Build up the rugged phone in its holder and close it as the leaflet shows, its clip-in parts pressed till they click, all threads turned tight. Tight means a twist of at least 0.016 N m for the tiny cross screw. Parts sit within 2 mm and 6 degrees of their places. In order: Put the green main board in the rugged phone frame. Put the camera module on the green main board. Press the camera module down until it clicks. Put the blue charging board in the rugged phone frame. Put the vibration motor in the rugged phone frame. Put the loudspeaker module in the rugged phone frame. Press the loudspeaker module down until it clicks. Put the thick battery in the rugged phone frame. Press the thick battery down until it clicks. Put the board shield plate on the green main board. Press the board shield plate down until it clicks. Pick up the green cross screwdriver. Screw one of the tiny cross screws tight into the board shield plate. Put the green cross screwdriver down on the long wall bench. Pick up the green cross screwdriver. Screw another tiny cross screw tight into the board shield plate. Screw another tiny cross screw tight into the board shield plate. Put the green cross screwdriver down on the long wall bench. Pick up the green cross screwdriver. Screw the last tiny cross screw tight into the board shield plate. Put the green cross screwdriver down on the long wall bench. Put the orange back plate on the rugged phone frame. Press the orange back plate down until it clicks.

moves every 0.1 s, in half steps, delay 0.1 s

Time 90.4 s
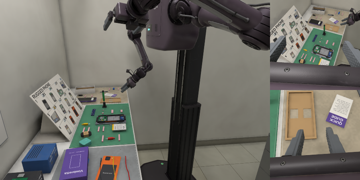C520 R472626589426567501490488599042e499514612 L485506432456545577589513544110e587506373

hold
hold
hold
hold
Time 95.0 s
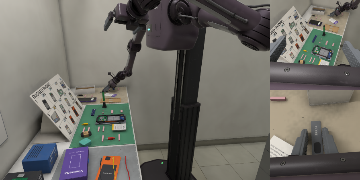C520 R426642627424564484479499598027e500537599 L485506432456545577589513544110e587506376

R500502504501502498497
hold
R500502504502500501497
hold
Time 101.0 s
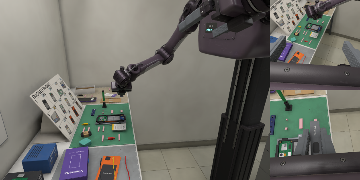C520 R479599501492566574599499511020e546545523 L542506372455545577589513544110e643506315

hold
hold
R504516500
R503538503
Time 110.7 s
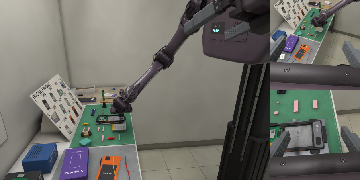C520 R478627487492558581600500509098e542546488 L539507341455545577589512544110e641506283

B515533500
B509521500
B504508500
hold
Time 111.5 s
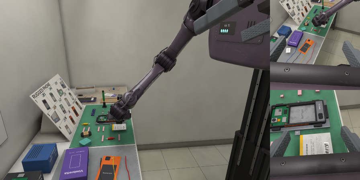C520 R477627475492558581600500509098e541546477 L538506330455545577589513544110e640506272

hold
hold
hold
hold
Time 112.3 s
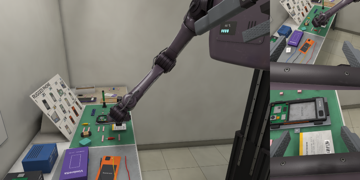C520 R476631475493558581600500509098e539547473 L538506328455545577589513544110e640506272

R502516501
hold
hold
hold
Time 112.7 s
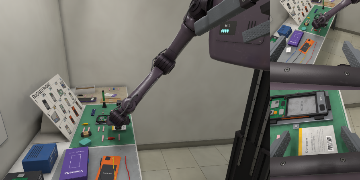C520 R476635474492558581600500509098e539547472 L538506328455545577589513544110e640506272

hold
R502500501
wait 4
R503500499
hold
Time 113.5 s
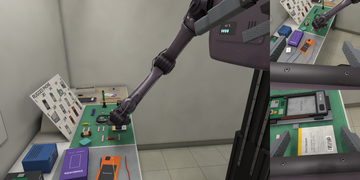C520 R476635474492558581600500509098e539547472 L538506328455545577589513544110e640506272

R502498501
hold
R501502503498500499495
R501508503
R504514501500498500492
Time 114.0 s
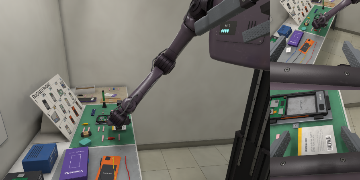C520 R476635474493559581600500509098e539548471 L538506328455545577589513544110e640506272

R502520501500498500500
R502518501
R502508501
hold
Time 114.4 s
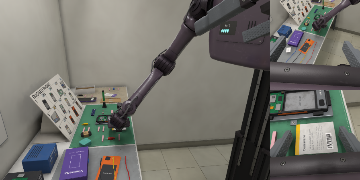C520 R477639474492559581599500510090e538548469 L538506328455545577589513544110e640506272

hold
R501498503500500500497
hold
R502500501500500500497
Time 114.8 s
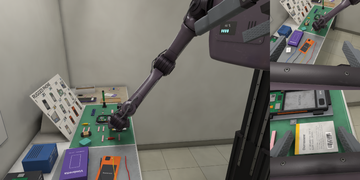C520 R476639474492559581599500510087e538548469 L538506328455545577589513544110e640506272

R502500501
R502498501500500500497
hold
R502500501500500500497
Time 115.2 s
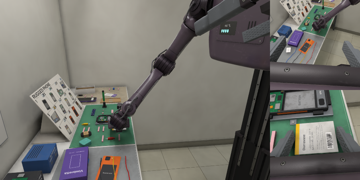C520 R476639474492558581600500510081e538548469 L538506328455545577589513544110e640506272

hold
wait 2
R502480501
R500460506
R489452534
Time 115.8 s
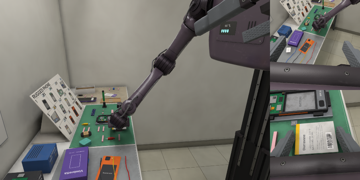C520 R476635475492559581599500510081e539547472 L538506328455545577589513544110e640506272

R478458558
R469472576
R464486585
R465500581
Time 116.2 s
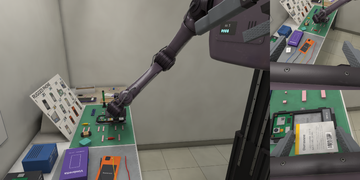C520 R470629490492558581599499510081e539543480 L538506328455545577589513544110e640506272

R472512569
R485522539
R496526511
R503518499
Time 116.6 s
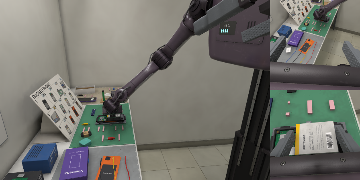C520 R465633500493558581600499510081e536543477 L538506329455545577589513544110e640506272

R503504499
hold
hold
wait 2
R502502501502500501500
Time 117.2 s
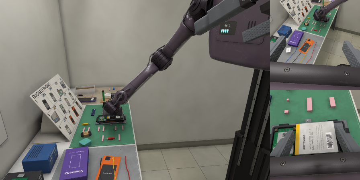C520 R466634500492558581599499510081e536543476 L538506329455545577589513544110e640506272

R502506501
R500510500503500499500
R500512500
R501508498
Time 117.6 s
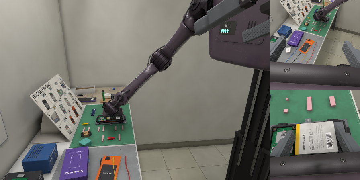C520 R465636500493557582599499510081e534544473 L538506328455545577589513544110e640506272

hold
hold
R504500501496500500500
R504500501491500501500
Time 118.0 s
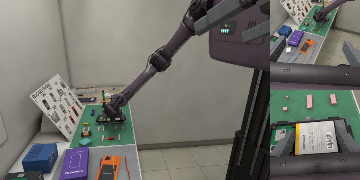C520 R465637500492557581599499510081e534544473 L538506328455545577589513544110e640506272

hold
hold
hold
R502500501497502501500
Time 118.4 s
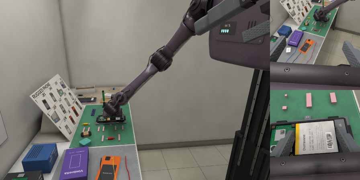C520 R465637500492560580599499510081e535544474 L538506328455545577589513544110e640506272

R500498500496502500500
hold
R501498503
hold
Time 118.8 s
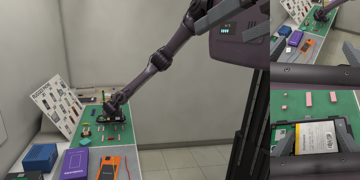C520 R465637500493562578600500509081e535544475 L538506328455545577589513544110e640506272

hold
R502500501500500500506
hold
hold
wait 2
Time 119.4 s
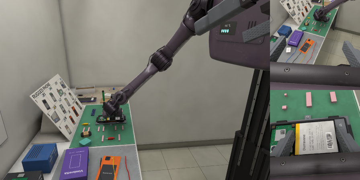C520 R465637500493562578600499509086e535544474 L538506328455545577589513544110e640506272

hold
R502498501
R502494501
R501490503
hold
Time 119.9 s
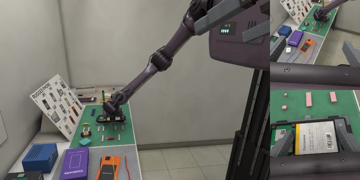C520 R465637500493562578600499509087e536544475 L538506328455545577589513544110e640506272

R504496501
hold
R502498501500500500460
R500498500500500500460
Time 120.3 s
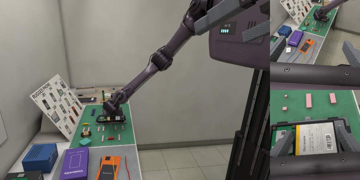C520 R465636500493562578600499509087e536544476 L538506328455545577589513544110e640506272

R502498501500500500460
hold
hold
R502498501499500502471
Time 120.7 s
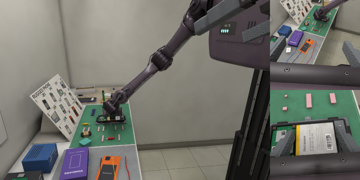C520 R465636500493562578600499509067e536544476 L538506328455545577589513544110e640506272

hold
hold
R500500500
R502504501
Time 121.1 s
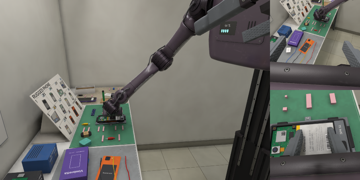C520 R465636500493562578600500509045e536544476 L538506328455545577589513544110e640506272

R502506501
R502508501
R503510499
R505514498
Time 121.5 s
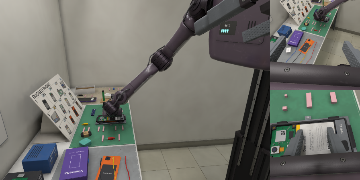C520 R465637500493562579600500509045e535544474 L538506328455545577589513544110e640506272

R503518497
R503520499
R502520501
hold
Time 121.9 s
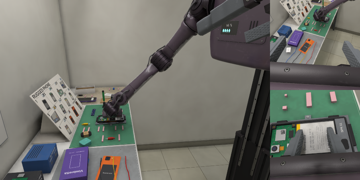C520 R465637499493560579600500509045e534544472 L539506328455545577589513544110e640506272

hold
hold
R507498498494498498500
R507472492495494496503
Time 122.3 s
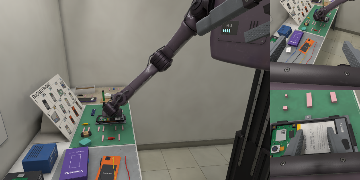C520 R466637498493561579600499510045e535544474 L538506328455545577589513544110e640506272

R505442481495486496500
R510426455494478493505
R514430439495472490500
R513442430496468488506
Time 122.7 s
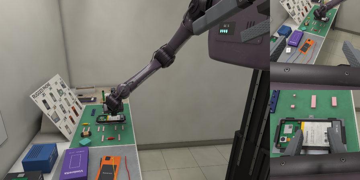C520 R467624490484565575597495525050e543540487 L538506329455545577589513544110e640506272

R512450428496466488500
R510452427496466488500
R507450430495466490500
R507450430495466492505
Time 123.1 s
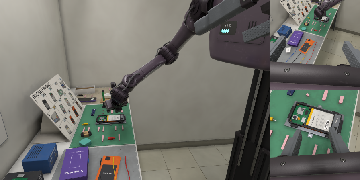C520 R468614475472568567588489547052e546539490 L538506328455545577589513544110e640506272

R510450429496464492500
R510450429496464492500
R507448430496466494500
R508450428496466494504
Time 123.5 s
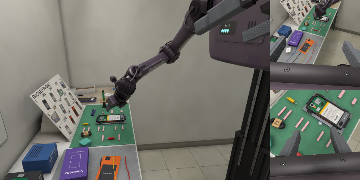C520 R470601457458573554568486572057e549538493 L538506328455545577589513544110e640506272

R505452429496464494500
R504452431495464496500
R508452433494464498500
R508452433494464498504
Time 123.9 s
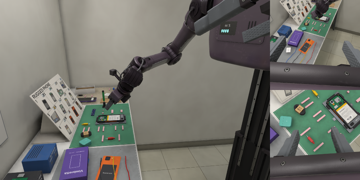C520 R471592443449576540548487587061e551539492 L538506328455545577589513544110e640506272

R508454433496466499500
R510456433496466500500
R509454435495464502500e507508492
R509456437495464502503e509512486
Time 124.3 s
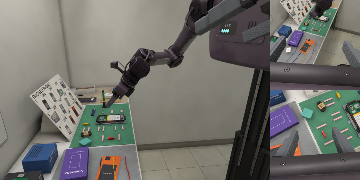C520 R473580426440577520519490598065e553543489 L538506328455545577589513544110e640506272

R510458440495464502500e511518481
R514460441495464502500e513520477
R515462442494464504500e513516477
R517462442492464504500e514518475
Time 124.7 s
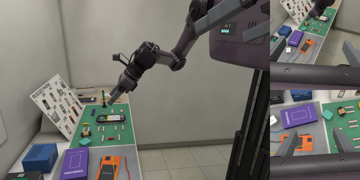C520 R475571412435576499491494599068e556547485 L538506328455545577589513544110e640506272

R517462444492464504500e516524468
R518464445494466504500e517526461
R520466448493466506500e518528458
R523468449492464505500e518526458
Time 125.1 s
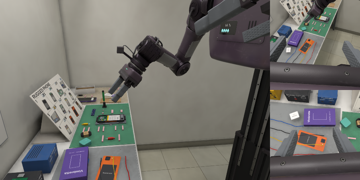C520 R479563399436573478465498594068e560552477 L538506328455545577589513544110e640506272

R526470452492464505500e515520459
R528472453492466505500e507514469
R529474456492466505500e498510476
R531474456492464505500e493504485
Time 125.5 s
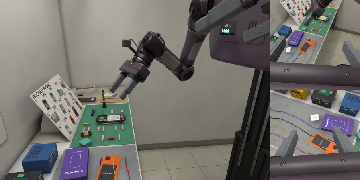C520 R485557388442569456441501581068e562556470 L538506328455545577589513544110e640506272

R535476458492464505500e491502495
R540480462492466505500e497500503
R546484464491466507500e507498509
R551488468491466507500e515498512
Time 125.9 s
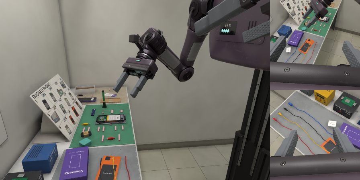C520 R494553378453563438421502562068e562556470 L538506328455545577589513544110e640506272

R555490472491464507500e515498510
R557492472492464505500e516498508
R555492474492466505500e513498505
R552494475492470505500e511500504
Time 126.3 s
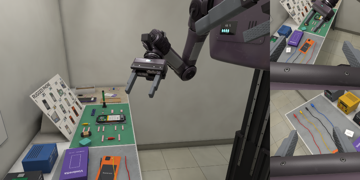C520 R505551372467557425409501541068e565555472 L538506328455545577589513544110e640506272

R541496481494476504500
R528496489495484502500
R514496497497492501500
R506498502
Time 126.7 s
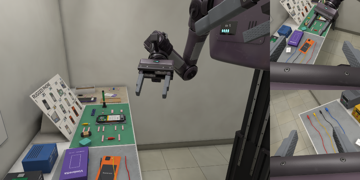C520 R512550368478553418403500526068e567555472 L538506328455545577589513544110e640506272

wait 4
R500500504
hold
hold
hold
B500499500
B500494500
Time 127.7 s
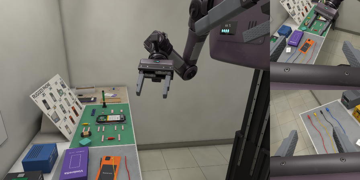C520 R512550368478553418403500526068e567555473 L538506328455545577589513544110e640506272

B500488500
B501482500
B501476499
B501469499
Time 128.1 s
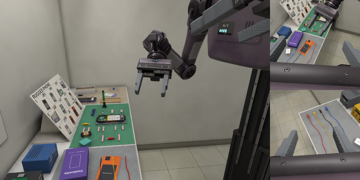C520 R511550372478553418403500526068e565555477 L537506332455545577589513544110e638506276

B501464499
B501459499
B501454499
B501450499
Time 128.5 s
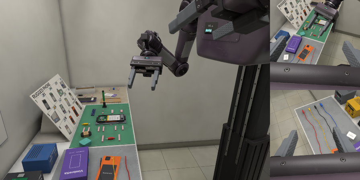C520 R504550390478553419404500526068e558555497 L529506350456545577589513544110e630506296

B501446499
B501442499
B501439499
B501437499
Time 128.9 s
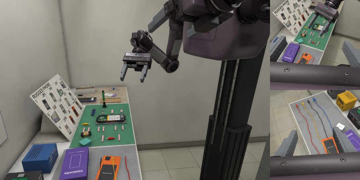C520 R495550414477553419404500527068e549555521 L520506373456545578589513543110e620506320

B502435499
B502433498
B502432498
B501432499
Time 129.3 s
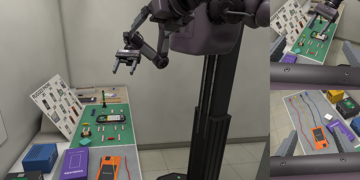C520 R484550442477553419404500527068e538555549 L509506401456545578589513543110e609506347

B501432499
B502433499
B502434499
B501436498
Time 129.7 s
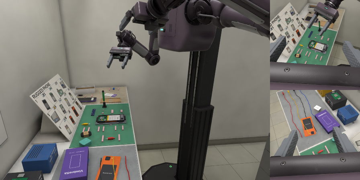C520 R473550471477553419404500527068e528555577 L499506430456545578590513543110e598506376

B501439498
B502442499
B501446499
B501450499
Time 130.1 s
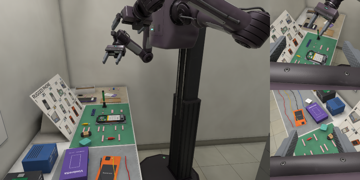C520 R463550497476553419404500528068e519555602 L488506456457545578590513542110e588506400

B501454499
B501458499
B501464499
B501469500
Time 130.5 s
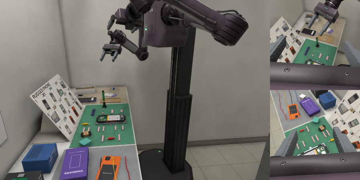C520 R457550514476553419404500528068e514555616 L482506473457545578590513542110e583506414

B501475500
B500481500
B500487499
B500493500
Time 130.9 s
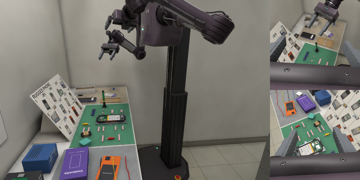C520 R453550526476553419404500528068e510555628 L477506485457545578590513542110e578506426

hold
hold
hold
hold
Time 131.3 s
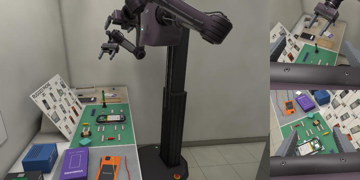C520 R453550526476553419404500528068e509555629 L478506485457545578590513542110e578506427

hold
hold
R500502504 L502500505
R501508503e498510499 L501508503e498508499
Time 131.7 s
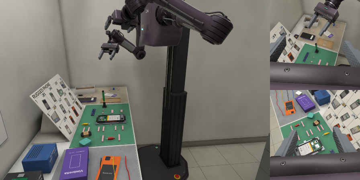C520 R452550526476553419404500528068e510555629 L478506485457545578590513542110e578506427

R504520501e496522499 L502520501e498518499
R502530501e496534499 L502530501e501528498
R501538503e498538499 L503538503e500536500
R501546503e504540500 L502544505e500542500
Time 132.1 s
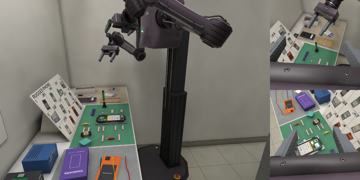C520 R453556526476553419404500528068e510562629 L478512485457545578590513542110e578512427

R503548503e508540501 L502546505e500542500
R503544503e504540500 L501544503e500540500
R501540503e500540500 L501542503e500538500
R501536503e496540499 L501536503e499536497
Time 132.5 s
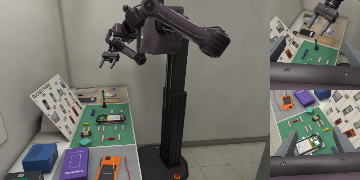C520 R453566526476553419404500528068e511571629 L478522485457545578590513542110e578522427

R501538503e496540499 L503536503e499536497
R500540504e498540499 L503538503e500538500
R501540503e500540500 L501542503e500538500
R501538503e498540499 L501538503e498536499
